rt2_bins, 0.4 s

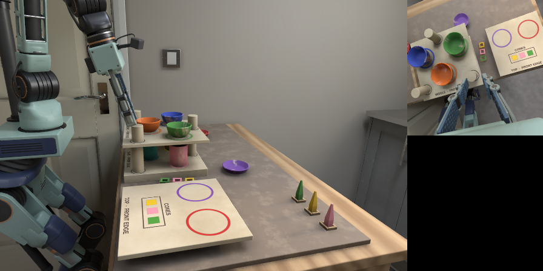R 326 -328 202, 28 2 -96, -7 -100 -4, 40. Base. Camera 317 -1043 366, 27 91 -30, 96 -28 2

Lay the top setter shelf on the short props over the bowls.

0 105 91 137 174 106 97 187 128 128 128
